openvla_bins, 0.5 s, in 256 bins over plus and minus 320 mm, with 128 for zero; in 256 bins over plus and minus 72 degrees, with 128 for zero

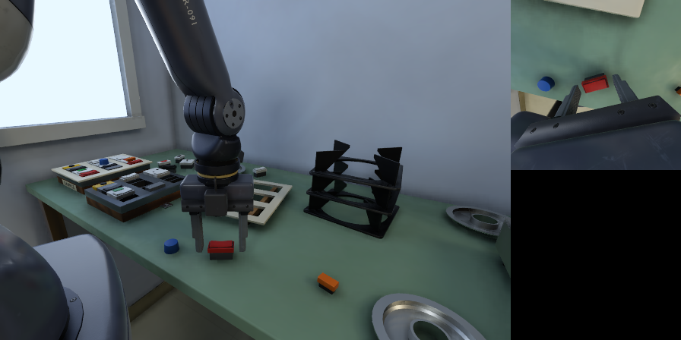R -60 127 420, -1 95 32, 100 0 3, 63. Base. Camera 1085, 1 -95 -32

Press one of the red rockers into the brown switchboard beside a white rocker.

128 128 128 128 128 128 73 128 128 128
